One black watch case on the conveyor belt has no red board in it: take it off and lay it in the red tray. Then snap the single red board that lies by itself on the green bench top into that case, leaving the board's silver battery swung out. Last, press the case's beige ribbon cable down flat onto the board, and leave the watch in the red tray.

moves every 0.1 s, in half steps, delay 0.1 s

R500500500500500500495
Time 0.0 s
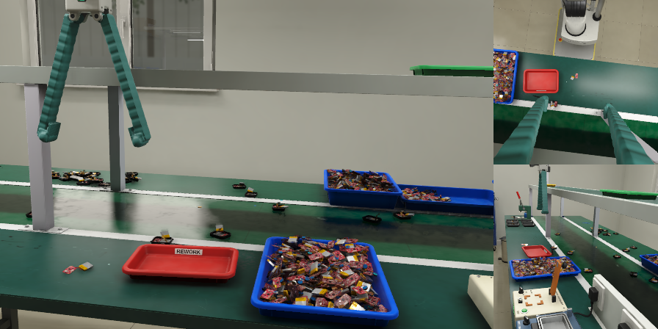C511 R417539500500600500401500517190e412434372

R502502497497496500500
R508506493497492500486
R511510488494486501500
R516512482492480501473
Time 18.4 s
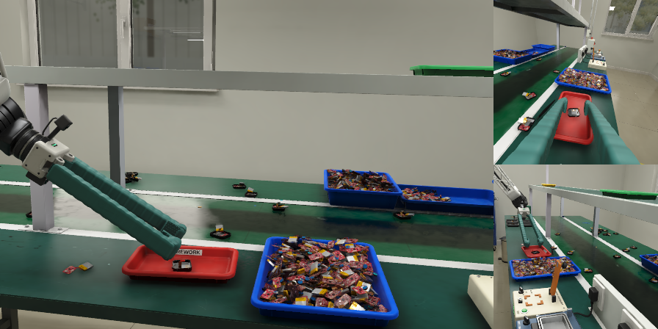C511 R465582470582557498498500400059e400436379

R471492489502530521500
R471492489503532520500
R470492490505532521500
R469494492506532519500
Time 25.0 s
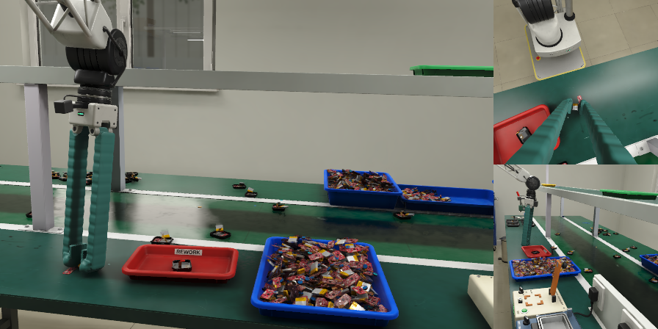C511 R420595469493599490416500555022e414433365

hold
hold
R500500500500500500493
R500500500500500500504
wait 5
R500490500
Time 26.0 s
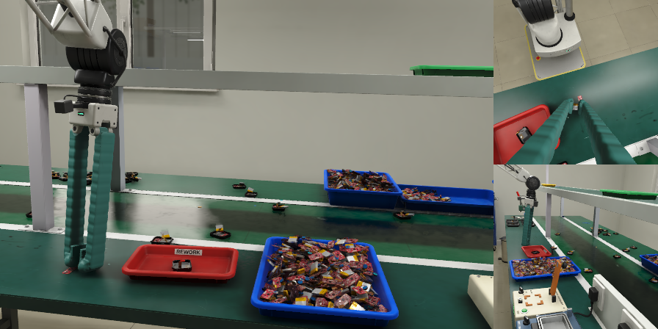C511 R420595469493599490416500555017e414433365

R501478498
R506474499500504500500
R514478501498510499500
R523482502498516499500
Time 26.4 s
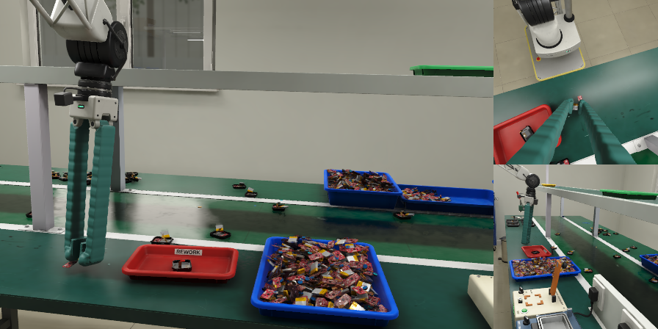C511 R421591469493599490417499556017e413432363

R532482501498522499500
R539480501500528500500
R546478501500532497500
R552478500500536497500
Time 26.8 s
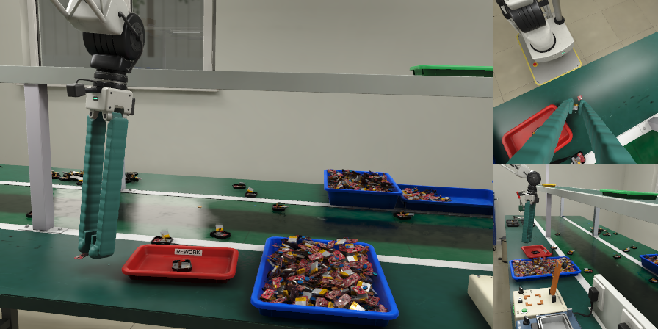C511 R428587469491599491428499570017e415432362

R556478501500538497500
R560480499498538499500
R560482499498538499500
R562486500500538497500
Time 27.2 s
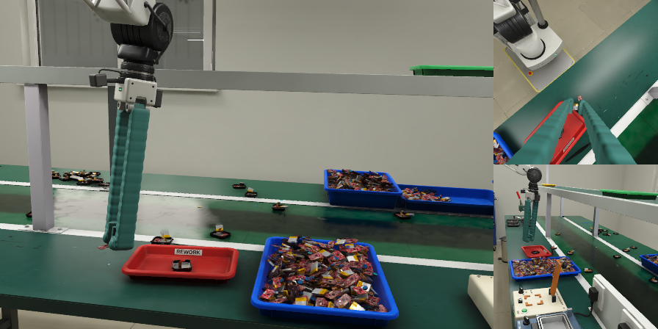C511 R440582469488599494450499587017e417432360

R563488499500538497500
R564492500500538497500
R567496499498540496500
R567500499498540496500
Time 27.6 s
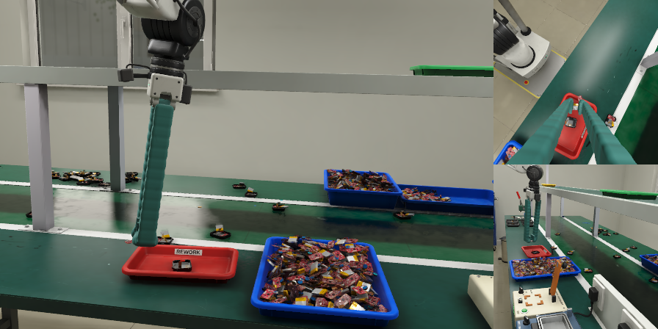C511 R453580469486599497476499597017e420432360

R567504499500538497500
R563508499501534496500
R557510500501532496500
R549512501498528496500
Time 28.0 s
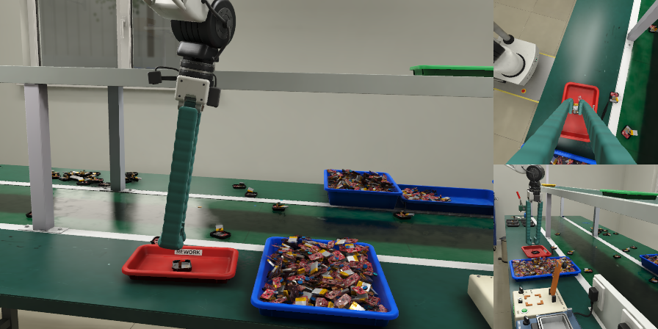C511 R467581468486599500503500600017e424433361

R542514501500522497500
R527518500500514497500
R516518499500508497500
R506512499
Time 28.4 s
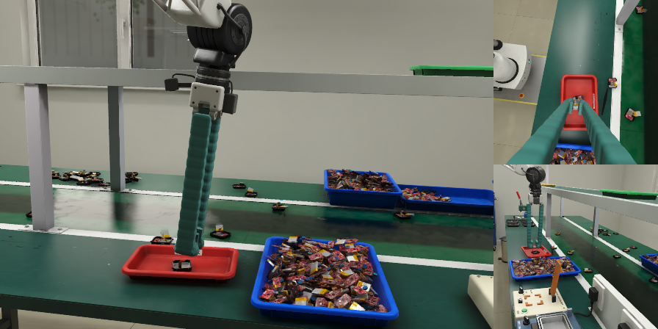C511 R474584468487599502517500599017e426433363

R500504500
hold
hold
hold
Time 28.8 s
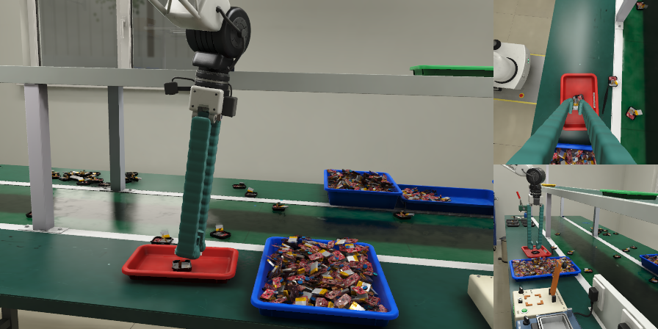C511 R474585468488599501517501598017e426433363

R500504500501500498500
R500508500500498493500
R500510500500498490500
R500510500500498490500
R500508500500498493500
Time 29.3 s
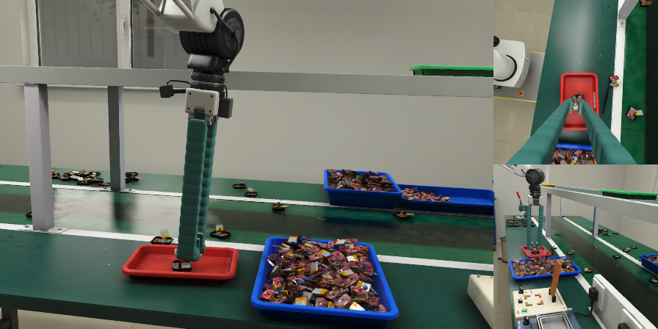C511 R475587468492600501516500599017e425433363

R500508500501500496500
R498506499499500494500
R498506499499500494500
R498506503499500494500
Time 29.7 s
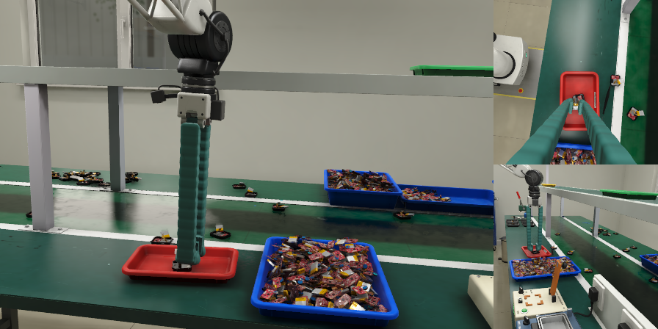C511 R474589468497600501516500599017e424433362

R498506503
R496506505
R495506506500500500500
R495506506
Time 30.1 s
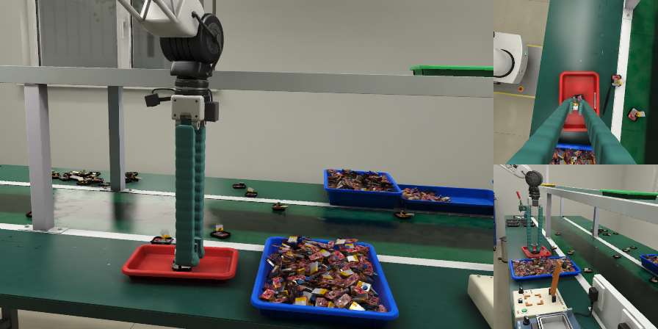C511 R474590469499600500516500599017e423433362

R496504505
R498504503
R499504502
R500506500
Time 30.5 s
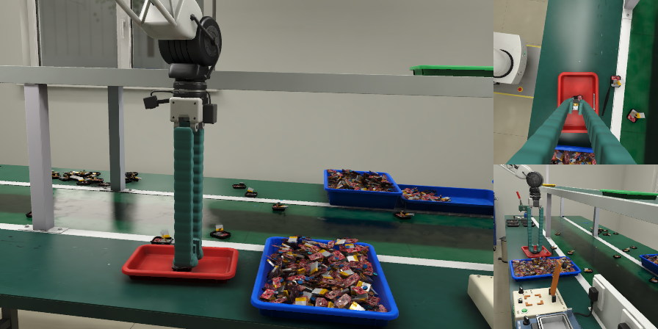C511 R473591470499600500516500599017e423433363

hold
R500504500
hold
hold
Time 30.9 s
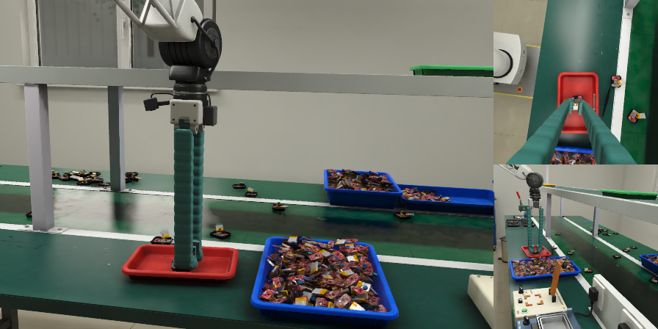C511 R473592470499600500516500599017e423433364

hold
R500500500500500500510
R500498500500500500508
hold
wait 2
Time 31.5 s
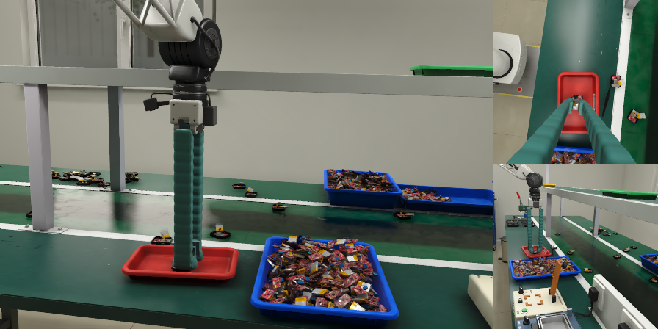C511 R473592470499600500516500599021e423433364

hold
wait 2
R500494500
R498490499
R494490498501498506500
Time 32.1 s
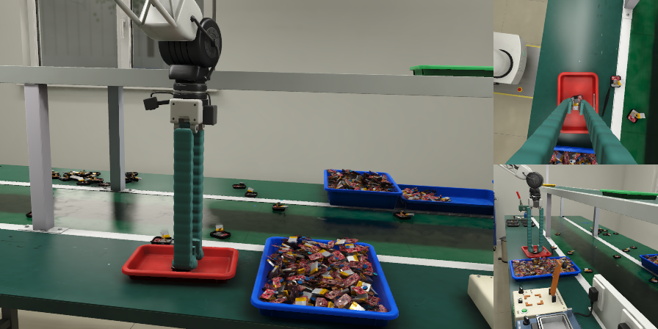C511 R473591470499600500516500599025e423433363

R490496497502498511500
R490498497502498514500
R488498499501500513500
R488498499501500513500
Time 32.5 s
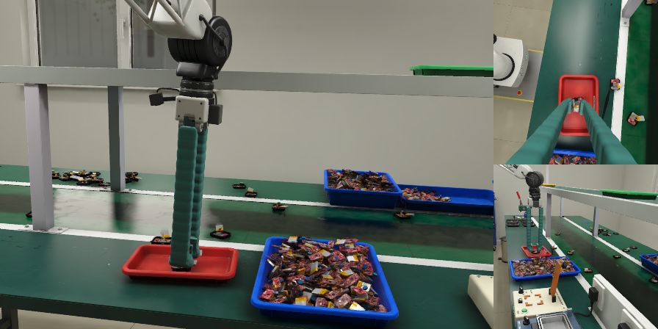C511 R471590469492600502515499599025e424433363

R487500498501498513500
R488500496502498514500
R488500496502498514500
R488498496501498513500
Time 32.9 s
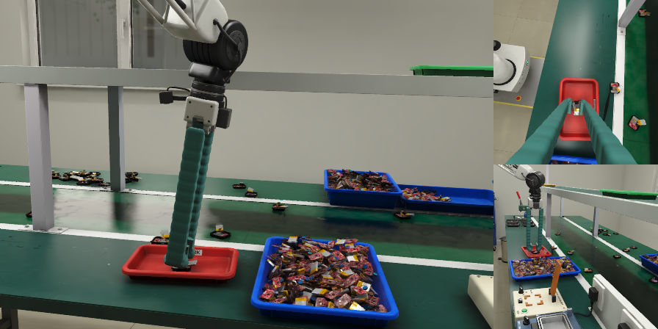C511 R468590469483598503514500599025e427433365

R487498498501498513500
R487500498501498513500
R490502497502500511500
R494506498501500508500
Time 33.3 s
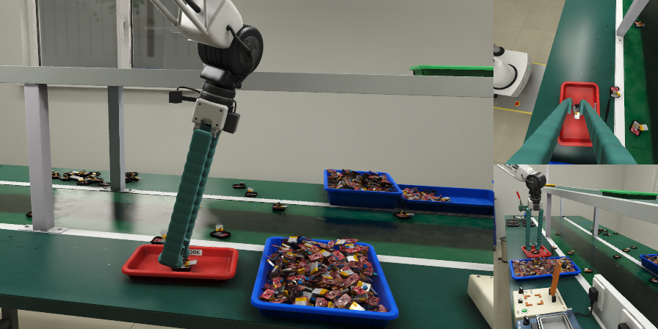C511 R466590468474596504513500599025e430434366

R496508499
R497510500
R500508500
R500508500
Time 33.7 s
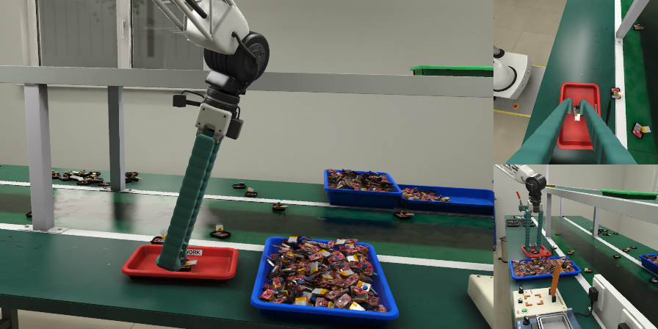C511 R465591468471596504513500599025e431434367

R500510500
R500512500
R500516500
R500518500
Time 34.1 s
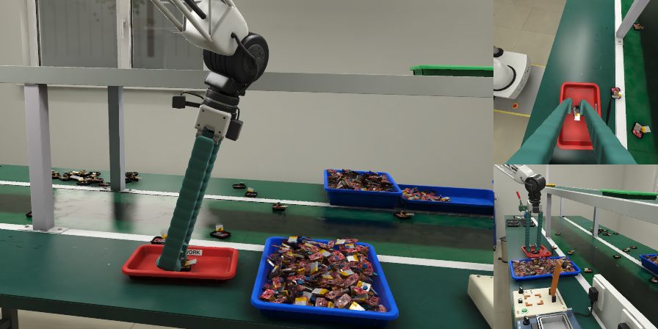C511 R465592468472596505513499599025e431434367

R500520500
hold
hold
hold
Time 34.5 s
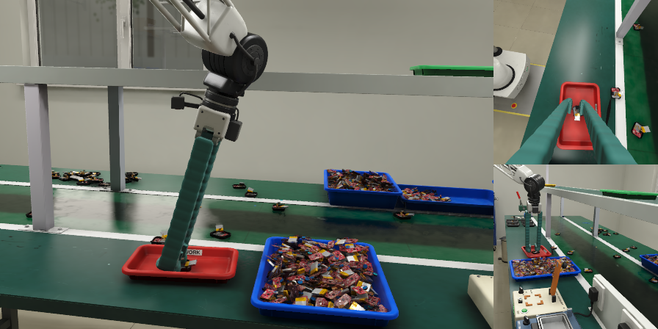C511 R465592468472596506513498599024e431434366

R500510500
R500502500
R502494501
R502486501
R507484508496500502500
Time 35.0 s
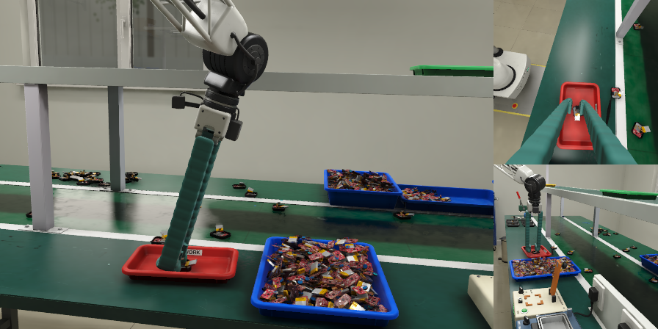C511 R465592468472596505513499599025e431434367

R511488513496500502495
R511494518496500502500
R507494520497500500491
R502500521499500502500
